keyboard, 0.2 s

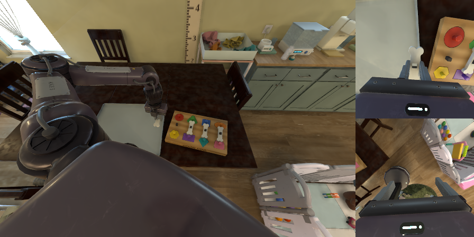R 550 368 5, 0 100 0, 82 0 -57, 110. L -115 578 403, -1 100 0, 98 1 -21, 23. Base. Head 35 55. Camera 669, 0 82 57, 100 0 0

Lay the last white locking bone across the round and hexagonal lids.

L> d45 f1 s5 e1 x5
